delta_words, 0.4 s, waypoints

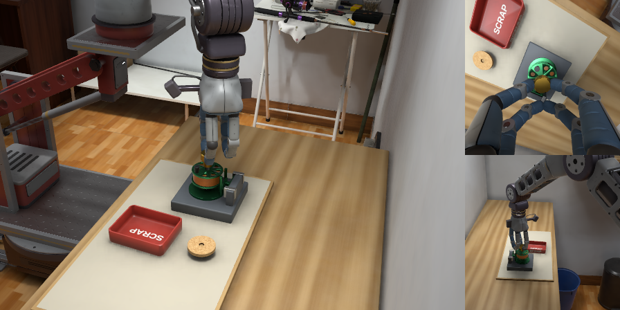R -7 448 772, 0 100 0, -18 0 98, 20, tips 19 -18 146, 18 18 146, -18 7 142, -18 -5 142. Base. Camera 561, 2 51 86, 100 -4 0

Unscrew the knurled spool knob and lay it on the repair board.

R left 4 up 23 away 4 cw 3 close 15t500513495i500479492m500494497r500507497
